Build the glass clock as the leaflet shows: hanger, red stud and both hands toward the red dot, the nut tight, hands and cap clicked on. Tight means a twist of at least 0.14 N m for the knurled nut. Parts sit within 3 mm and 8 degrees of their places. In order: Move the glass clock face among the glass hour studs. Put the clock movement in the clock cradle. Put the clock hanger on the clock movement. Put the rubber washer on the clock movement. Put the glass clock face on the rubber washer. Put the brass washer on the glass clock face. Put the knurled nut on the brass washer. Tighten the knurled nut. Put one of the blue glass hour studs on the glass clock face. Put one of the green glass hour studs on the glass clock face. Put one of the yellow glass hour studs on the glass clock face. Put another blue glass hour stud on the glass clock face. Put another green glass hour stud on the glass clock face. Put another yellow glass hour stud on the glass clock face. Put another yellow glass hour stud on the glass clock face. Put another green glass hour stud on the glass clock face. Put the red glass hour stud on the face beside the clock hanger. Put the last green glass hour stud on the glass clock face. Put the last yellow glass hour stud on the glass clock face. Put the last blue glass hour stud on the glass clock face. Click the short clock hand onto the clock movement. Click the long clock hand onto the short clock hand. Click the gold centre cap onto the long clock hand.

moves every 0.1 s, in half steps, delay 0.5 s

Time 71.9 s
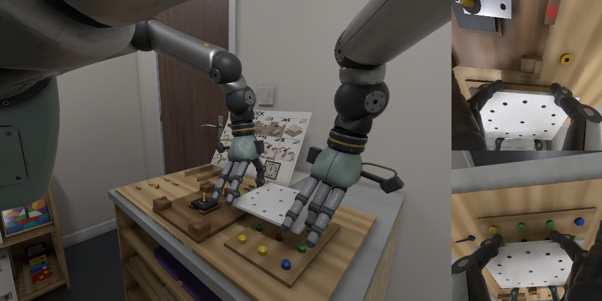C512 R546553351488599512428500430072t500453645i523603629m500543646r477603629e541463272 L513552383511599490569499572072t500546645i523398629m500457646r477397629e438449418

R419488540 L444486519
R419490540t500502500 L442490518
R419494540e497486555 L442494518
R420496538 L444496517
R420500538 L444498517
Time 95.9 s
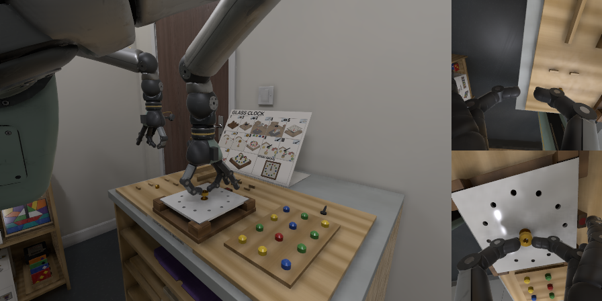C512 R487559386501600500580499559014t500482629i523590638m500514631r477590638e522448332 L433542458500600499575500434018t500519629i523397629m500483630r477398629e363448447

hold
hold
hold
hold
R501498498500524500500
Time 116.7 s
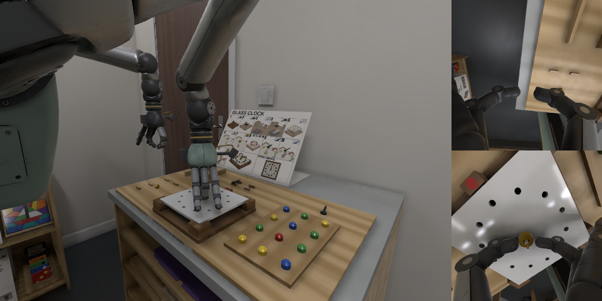C512 R486561386506599487540486410023t500479629i523600631m500519630r477600632e510442342 L432542458500600499575500434018t500519629i523397629m500483630r477398629e363448447

R502498496503388499500r500503498
R499498497501386498500
R499498497500394500500r500504496
R499498497500434500500
R501498498500478500500
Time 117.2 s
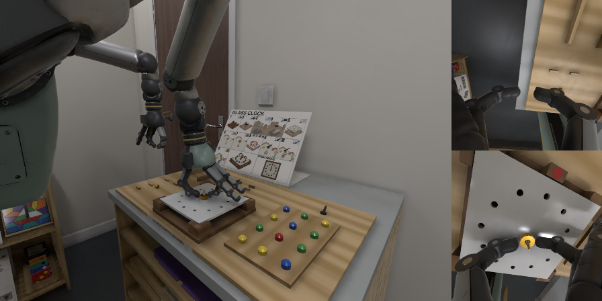C512 R487561386514599498598486490023t500479629i523600631m500519630r477599633e503434341 L432542458500600499575500434018t500519629i523397629m500483630r477398629e363448447

hold
hold
R500500496500502500500t500501500i500502498m500499500
R500500496502506501500t500505500m500495500
R499500497502508501500
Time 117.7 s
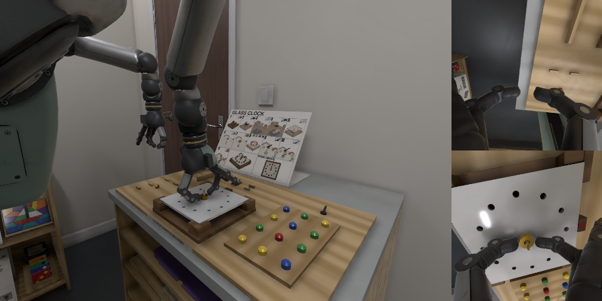C512 R487561386512599510574485566023t500479629i523600631m500519630r477602629e503430338 L433542458500600499575500434018t500519629i523397629m500483630r477398629e363448448

R499498497500508500500m500495500
R499498497500514500500t500499500m500499499
R499498497500526500500t500500499i500502498m500496498r500498502
R499500497500560500500t500503498i500498501m500493496r500495504
R501500498500594500500t500504498i500495504m500492496r500494505e524536514
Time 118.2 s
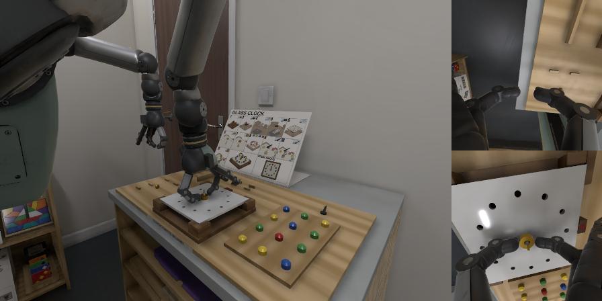C512 R487561386512599510576485564018t500481629i523600632m500517631r477603629e503431338 L433542458500600499575500434018t500519629i523397629m500483630r477398629e363448448

R500498496500608500500t500505498i500494504m500492497r500494505
R500498496500612500500i500496503m500492497r500494505
R500500496500614500500i500498501r500493505
R500500496500614500500r500493504
R499500497500612500500i500501500r500493504
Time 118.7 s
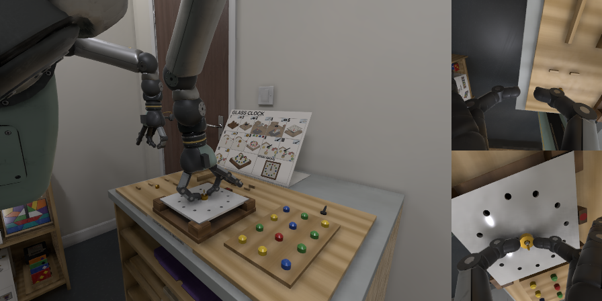C512 R487561386514599505593485534016t500482628i523596635m500516630r477600631e505434340 L433542458500600499575500434018t500519629i523397629m500483630r477398629e363448448

R499500497500610500500r500493504
R499500497500612500500r500493504
R497500496500610500500i500499500r500494503e533534488
R497500496500612500500i500497502r500494503
R497500496500610500500t500505497i500496502r500495503
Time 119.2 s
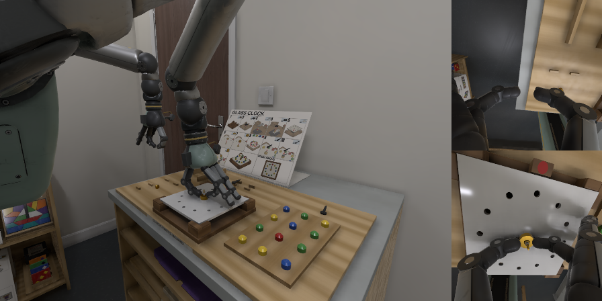C512 R487561386511599491576486436016t500482629i523586642m500515630r477590639e511444342 L432542459500600499575500434018t500519629i523397629m500483630r477398629e363448448

R497500496500614500500
R499500497500614500500e538536470
R499500497500612500500i500497501
R499500497500610500500
R499500497500614500500i500496502e529522465
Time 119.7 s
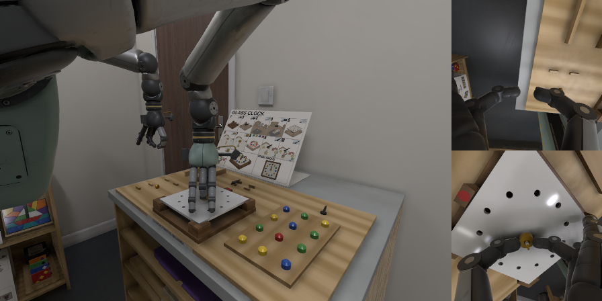C512 R486561386498599486483486402016t500482629i523587641m500515630r477581643e521453337 L433542458500600499575500434018t500519629i523397629m500483630r477398629e363448447

R499500497500612500500i500496502
R499498497500614500500
R501498498500614500500e520524474
R501500498500612500500
R501500498501612498500
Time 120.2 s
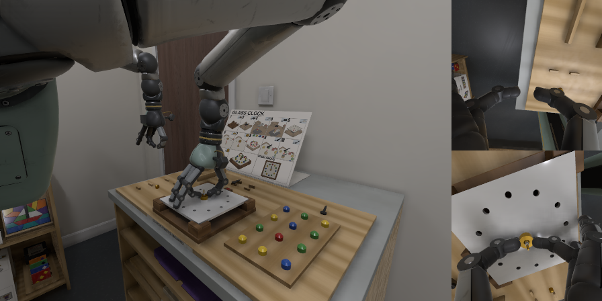C512 R486561386486599495407486467016t500482629i523581643m500515630r477578645e531462328 L433542458500600499575500434018t500519629i523397629m500483630r477398629e362448447

R501500498500612500500e502512501
R501500498500612500500
R503500499500614500500
R503500499500606500500e491506522
R503498499500566500500
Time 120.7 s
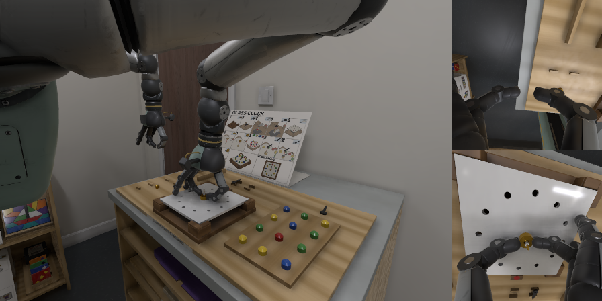C512 R486561386489599510425486565016t500482629i523578645m500515630r477578645e535468322 L432542458500600499575500434018t500519629i523397629m500483630r477398629e362448447

hold
R502500496500504500500
hold
hold
R501500498500496500500t500504498m500495498e497490501
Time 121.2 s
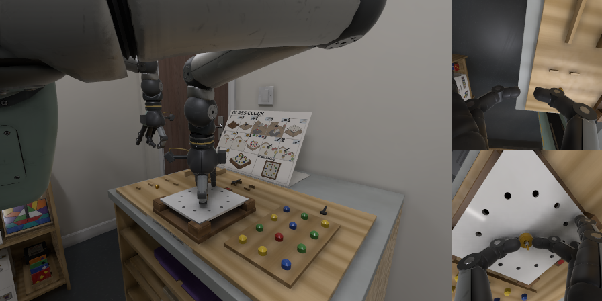C512 R486561386502599514512486598016t500482629i523578645m500515630r477578645e534469326 L432542458500600499575500434018t500519629i523397629m500483630r477398629e363448448

R501500498500492500500t500502499m500498499e498486499
R501498498500484500500t500499500m500501500e496480498
R501500498500470500500
R501500498500436500500t500499500m500501500e505490485
R499500497500406500500t500498500m500502500
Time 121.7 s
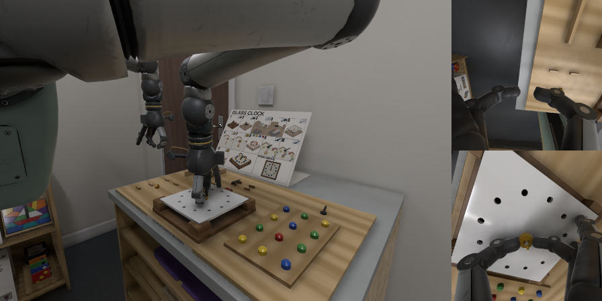C512 R486561386503599514517486597016t500482629i523578645m500515630r477578645e533468326 L432542458500600499575500434018t500519629i523397629m500483630r477398629e363448448

R499498497500390500500t500497500m500503500
R499498497499388502500e502488492
R499498497500386500500t500499500i500503499m500502500r500503499
R499498497500386500500i500510495r500510495
R499500497500388500500t500501500i500514492r500514492
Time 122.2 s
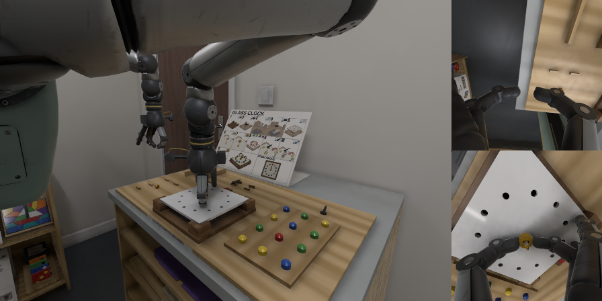C512 R486562386498599514481486597018t500480629i523578645m500516630r477578645e534464324 L433542458500600499575500434018t500519629i523397629m500483630r477398629e363448448

R498498499502388501500i500516489r500516489
R499498497500388500500r500514490
R499498497500388500500i500510492r500510492
R499498497500388500500i500507495r500506495e462468539
R499500497500388500500
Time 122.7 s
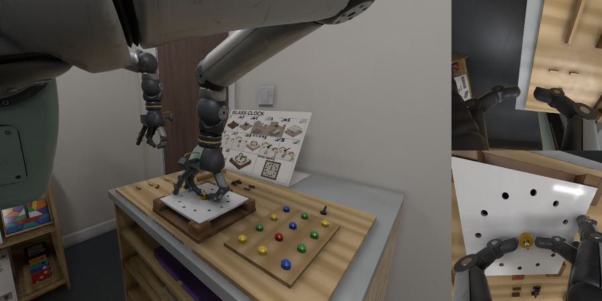C512 R486562386487599505406486532023t500478629i523584642m500519630r477584643e532461325 L433542458500600499575500434018t500519629i523397629m500483630r477398629e363448448

R499498497500388500500r500502498e452464541
R499498497502386501500
R500498496502388501500
R500500496500386500500e452464528
R499500497501388498500i500500499
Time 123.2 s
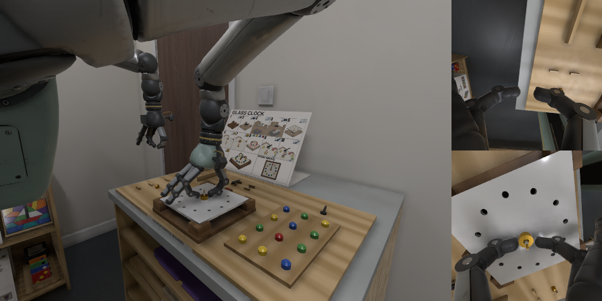C512 R486561386489599491426486434023t500479629i523602630m500519630r477601630e524454334 L433542458500600499575500434018t500519629i523397629m500483630r477398629e362448447

R499498497503388499500
R499498497502388501500i500501499
R502498496500388500500e463466506
R499500497500386500500
R499498497500388500500
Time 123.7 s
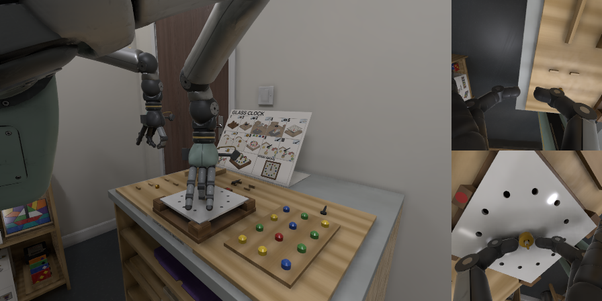C512 R486561386503599486521486403023t500479629i523602630m500519630r477602629e511444342 L433542458500600499575500434018t500519629i523397629m500483630r477398629e363448447

R499498497500390500500
R501498498502386501500
R502500496502388501500
R500500496502396501500
R499498497500436500500
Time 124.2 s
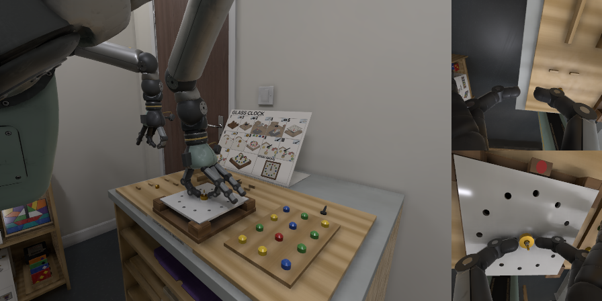C512 R486562386514599495594485470023t500479629i523603629m500519630r477602629e503435342 L433542458500600499575500434018t500519629i523397629m500483630r477398629e363448447

R499498497500478500500
hold
hold
hold
hold
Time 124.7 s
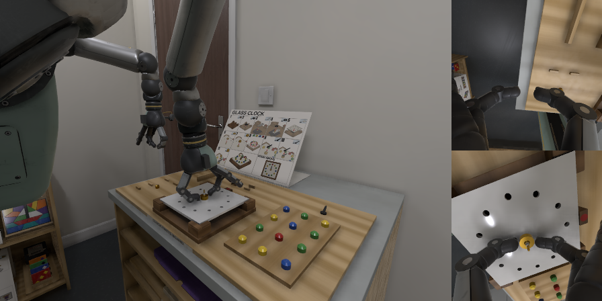C512 R487561386512599509577485562023t500479629i523603629m500519630r477602629e503431338 L433542458500600499575500434018t500519629i523397629m500483630r477398629e363448447

hold
R502500496
hold
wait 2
R499498497500502500500t500503500m500497500
R499496497501506498500t500505500m500495500
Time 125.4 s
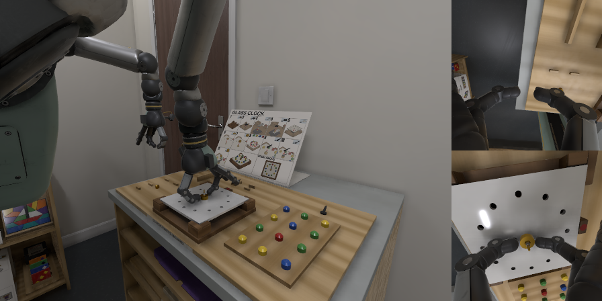C512 R487562386511599509574485565023t500479629i523603629m500519630r477602629e503431338 L433542458500600499575500434018t500519629i523397629m500483630r477398629e363448447

R499498497501506498500
R499498497500508500500t500504500m500495500
R499498497500514500500t500500499i500499501m500496498r500499501
R499500497500526500500t500504497i500495505m500490494r500496503
R499500497500560500500t500509494i500494505m500484490r500494505
R499498497502594501500t500508495i500494505m500486492r500494505e528538512
R501498498502610501500t500510495i500494505m500484492r500494505
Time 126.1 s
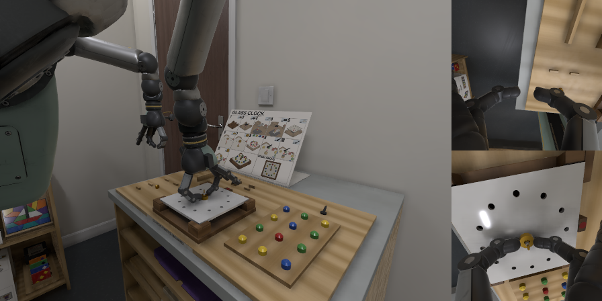C512 R487561386512599509576485563016t500483629i523603629m500517631r477602629e502431338 L433542458500600499575500434018t500519629i523397629m500483630r477398629e363448447

R501498498500612500500i500494505m500483491r500493505
R501498498500612500500t500511494i500493505r500493504
R500500496500612500500m500483490r500493504
R500500496500612500500r500493504
R500500496500612500500i500497502r500494503
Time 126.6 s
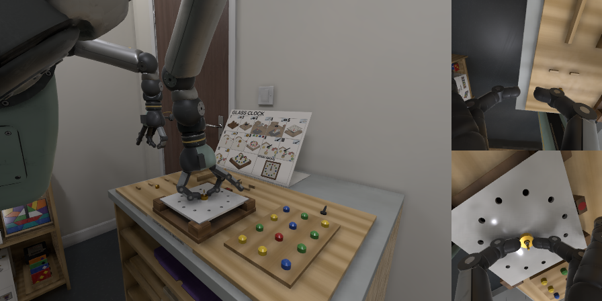C512 R487561386514599502598485513015t500483629i523597634m500515630r477597634e507437340 L432542459500600499575500434018t500519629i523397629m500483630r477398629e363448447

R499500497500610500500i500496502r500495503
R499500497498612499500r500495503e532534489
R499498497498614499500
R500498496500612500500i500496502r500495503
R500498496500612500500
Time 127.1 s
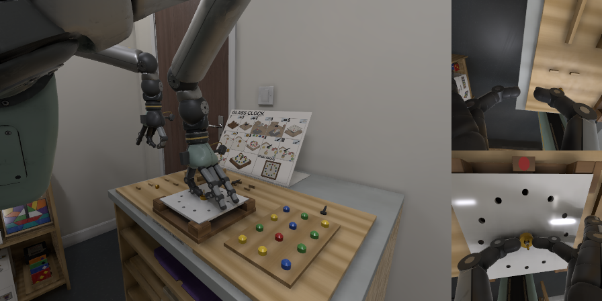C512 R486561385507599488551486415015t500482629i523589640m500515630r477585641e513446341 L433542459500600499575500434018t500519629i523397629m500483630r477398629e363448447

R499498497500614500500i500495502e539534468
R499498497500614500500
R499498497500614500500i500497501
R500498496500614500500e530522463
R499498497500608500500
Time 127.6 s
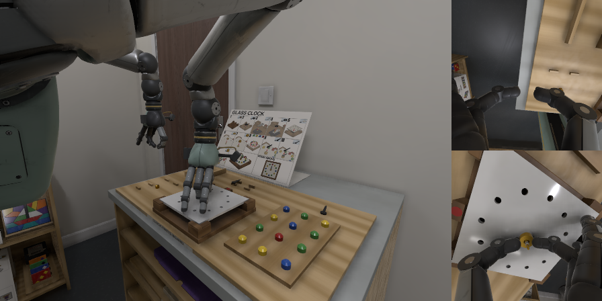C512 R486561385494599487461486409015t500482629i523584643m500515630r477579644e524456335 L433542459500600499575500434018t500519629i523397629m500483630r477398629e363448447

R501498498500592500500e516514477
R501498498502574501500
R501498498500566500500
R501498498500562500500
R502498496500562500500
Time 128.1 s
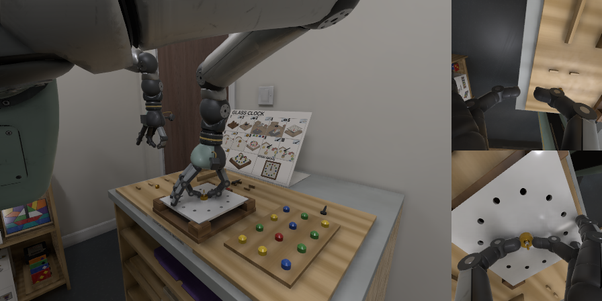C512 R486561386486599499401486490015t500483629i523579644m500515630r477578645e532463326 L433542458500600499575500434018t500519629i523397629m500483630r477398629e362448447

R502498496502564501500e503508495
R502498496500564500500
R501498498500562500500
R501498498500562500500
R502498496502564501500
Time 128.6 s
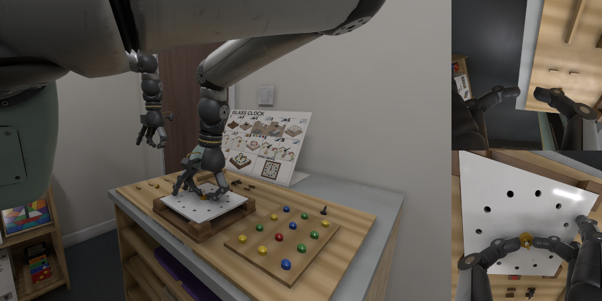C512 R486561386489599508417486554015t500483629i523579644m500515630r477578645e535467322 L433542458500600499575500434018t500519629i523397629m500483630r477398629e362448447

R502498496502564501500e496502507
R503498499500564500500
R503498499500564500500
R501498498500560500500e489490517
R501498498500538500500
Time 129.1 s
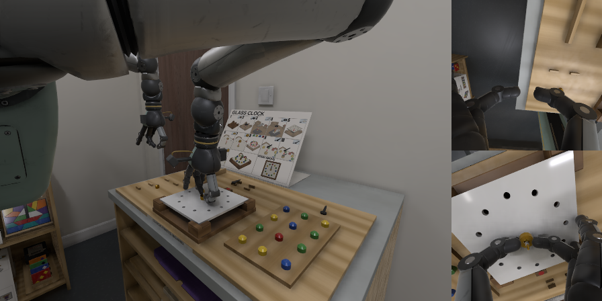C512 R486561386495599513461486591015t500483629i523579644m500515631r477578645e535469323 L432542458500600499575500434018t500519629i523397629m500483630r477398629e363448447

R501498498500514500500
hold
R499498497500498500500
Rt500512492i500499501m500483490
hold
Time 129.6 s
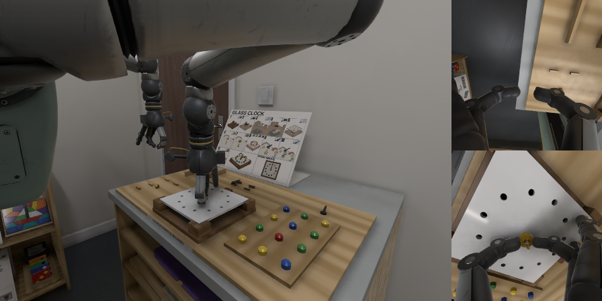C512 R486561386503599514514486598015t500482630i523579644m500515631r477578645e533467326 L433542458500600499575500434018t500519629i523397629m500483630r477398629e363448448

hold
hold
R501498498500504500500
R501498498500508500500
R501498498500510500500
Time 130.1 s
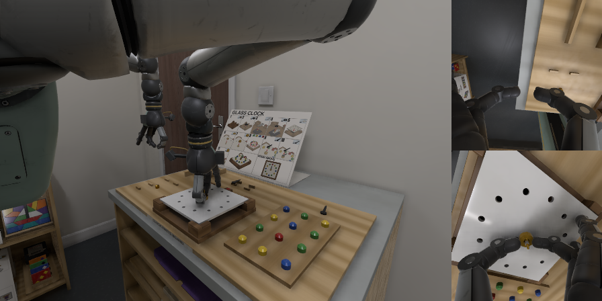C512 R486561386503599514516486598015t500482630i523578645m500515631r477578645e533467327 L433542458500600499575500434018t500519629i523397629m500483630r477398629e363448447

R499498497500500500500
hold
hold
hold
hold
Rt500511493m500485492
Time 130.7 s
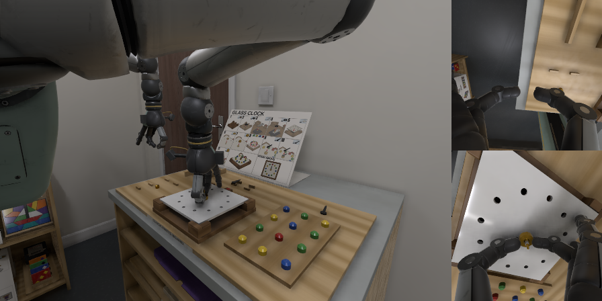C512 R486561386504599514519486597015t500482630i523578645m500515631r477578645e533467327 L433542458500600499575500434018t500519629i523397629m500483630r477398629e363448447

Rt500505497m500493497
Rt500499500m500499500
Rm500501500
Rt500499500
Rt500499500m500502500
Rt500497500m500503500
Rt500494500i500506497m500505500r500506497
Rt500496500i500514492r500514492
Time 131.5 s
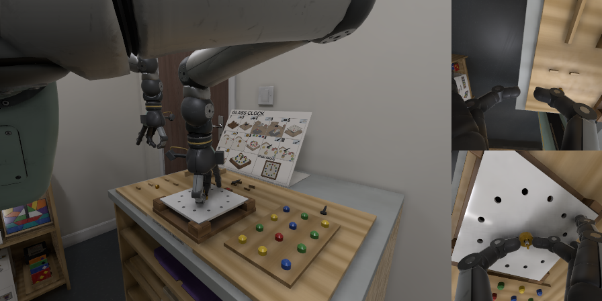C512 R486561386504599514518486597017t500481630i523578645m500515631r477578645e533467327 L433542458500600499575500434018t500519629i523397629m500483630r477398629e363448447

Ri500515491r500519489
Ri500513491r500515490
Rt500500499i500512491r500511492
Ri500509493r500507494
R501494498i500506495
R501484498e497478496
R499474497i500502499r500504497e490458497
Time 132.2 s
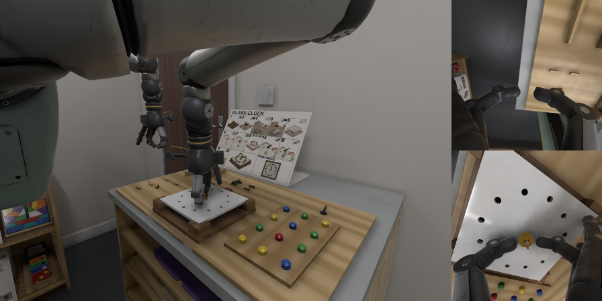C512 R486561386504599514518486597026t500477629i523593637m500521631r477595635e533467327 L433542458500600499575500434018t500519629i523397629m500483630r477398629e363448447

R499466497r500504496e492460494
R500468496r500503497
R502476496r500501499
R501486498
hold
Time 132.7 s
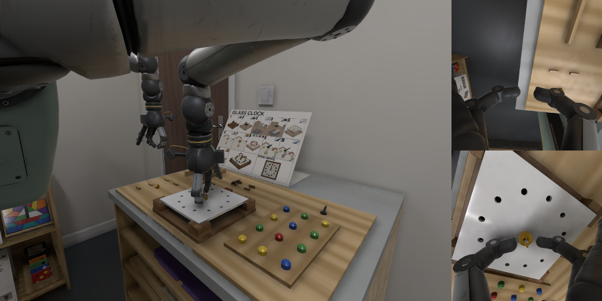C512 R486559386504599514518486597026t500477629i523602630m500521631r477599632e532462327 L433542458500600499575500434018t500519629i523397629m500483630r477398629e363448448

hold
R512502481500496500500t500501500m500499500
R525506463500492500500t500504500m500496500
R544508439500480500500t500503499i500499501m500495498r500499501
R557510423497468501500t500501500i500500499m500499500r500500501e538510407
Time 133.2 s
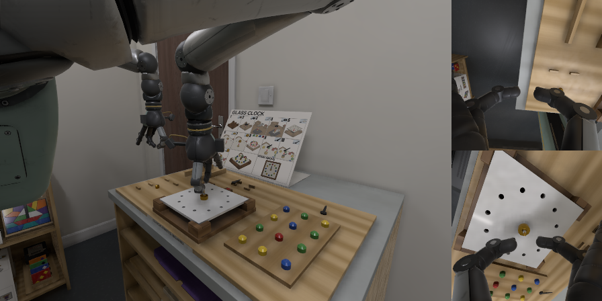C512 R486553386504599514518486597026t500477629i523603629m500521631r477603629e531458325 L433542458500600499575500434018t500519629i523397629m500483630r477398629e363448448

R563510415496454500500i500500499m500499500e532506397
R562510417494444499500t500503499i500498502m500494498r500498502e524506400
R558510422494440499500t500500501i500501499m500500501r500499500
R557510423494436499500t500501500m500498500
R556510425493432496500m500503501r500502498
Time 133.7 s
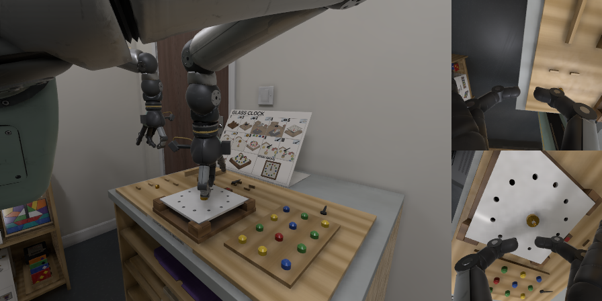C512 R493555377502599514507486599020t500479628i523602630m500517630r477602629e538460311 L433542459500600499575500434018t500519629i523397629m500483630r477398629e363448447

R553510426493430496500t500501500i500504497r500502498
R551512430494428495500i500504496e498506438
R550512431496428494500e493508443
R547516434496428494500i500501499e493510443
R541518442496436494500r500503498
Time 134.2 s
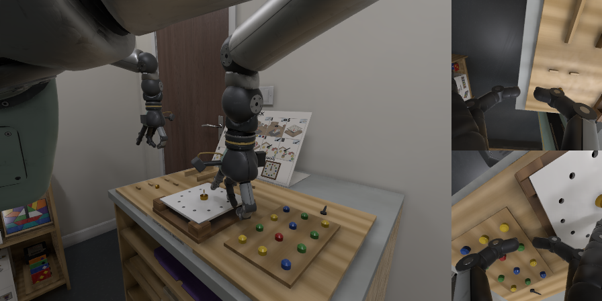C512 R510558356497600508455491589018t500480629i523600632m500515630r477599633e542463285 L433542458500600499575500434018t500519629i523397629m500483630r477398629e362448447

R531522457497452496500
R517522475497472496500r500504496
R505516489499488497500r500503497
hold
hold
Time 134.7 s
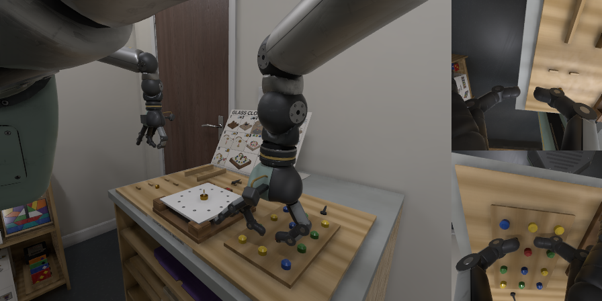C512 R524562337498600502410497543019t500481629i523603629m500517630r477598633e541466267 L433542458500600499575500434018t500519629i523397629m500483630r477398629e363448447

hold
hold
hold
R497498501
R496498503
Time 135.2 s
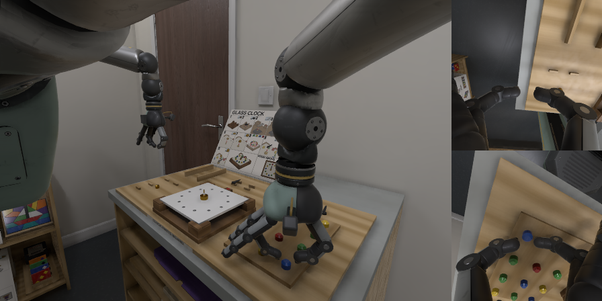C512 R527566333500600501403499525019t500481629i523603629m500517630r477602630e541468264 L433542458500600499575500434018t500519629i523397629m500483630r477398629e363448447

hold
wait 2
R499508497t500503500m500497500
R497516496t500505500m500495500
R496514498
R498508499t500504500m500495500
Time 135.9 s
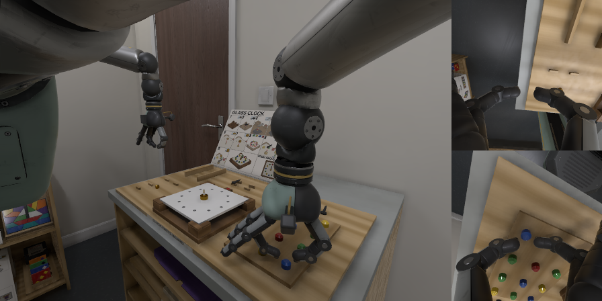C512 R527566333500600501403499525019t500481629i523603629m500517630r477602629e541468265 L433542458500600499575500434018t500519629i523397629m500483630r477398629e363448447

Rt500499500m500498500
Rt500500499i500498501m500497498r500499501
Rt500502498i500494505m500495497r500495504
R499500497t500502499i500494505r500494505
R499492497t500503499i500494505r500494505
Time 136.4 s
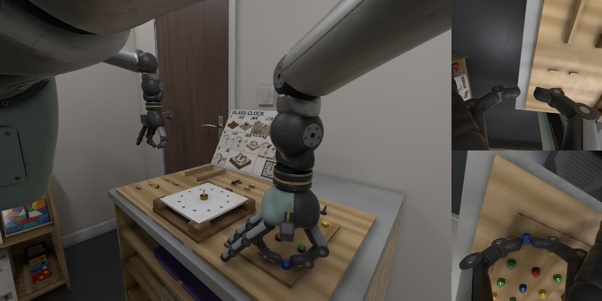C512 R527568333500600501403499525012t500484629i523603629m500514631r477602629e541469266 L433542458500600499575500434018t500519629i523397629m500483630r477398629e363448447

R498480499i500494505r500494505
R491466504500498500500i500493505m500496499r500493505
R479456514500492500500i500493504r500493504
R453454535500484500500i500494504r500493504e502462550
R430460554498476499500t500503499i500493504m500495498r500493504e505452583
R415468567498472499500
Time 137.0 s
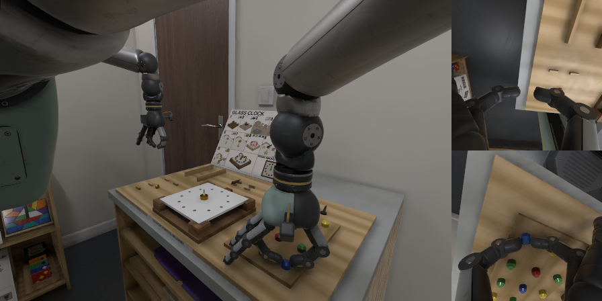C512 R527567333500600501403499525011t500484628i523596635m500513630r477596634e541469265 L433542458500600499575500434018t500519629i523397629m500483630r477398629e363448447

R408478572500470500500r500495503
R406486571501470503500
R407490569501470503500e477474621
R407494569502470501500
R407498569500468500500
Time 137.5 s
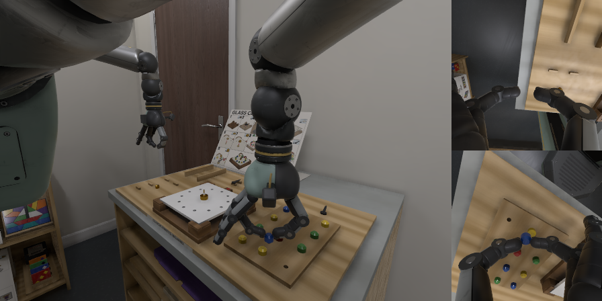C512 R515557342500600500401500511011t500484629i523586641m500513631r477586641e541459281 L433541458500600500575500434018t500519629i523397629m500483630r477398629e363448447

R412504568500470500500
R420508560502474501500
R441516542502482501500
R467520521502490501500
R487512507502494501500
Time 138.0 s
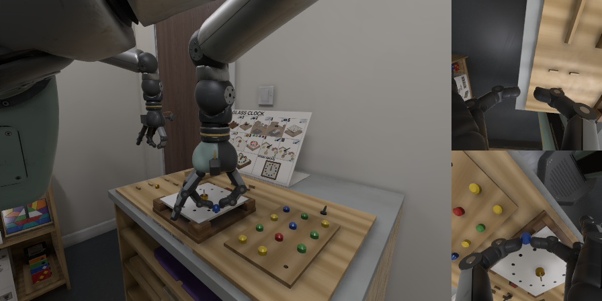C512 R490554362500600500402500483011t500484629i523584642m500512631r477582643e534453315 L433542458500600499575500434018t500519629i523397629m500483630r477398629e363448447

R497504501
hold
hold
hold
hold
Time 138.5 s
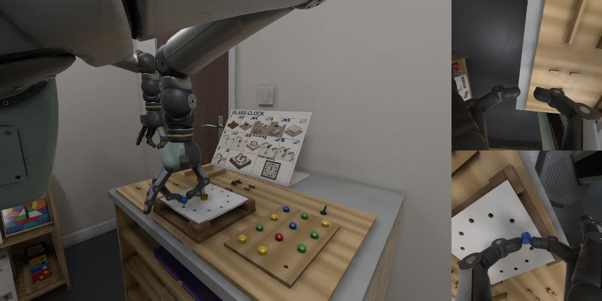C512 R474558374500600500406500465011t500484629i523584642m500512631r477582643e526456332 L432542459500600499575500434018t500519629i523397629m500483630r477398629e363448447

R502498496
hold
hold
R500498496
hold
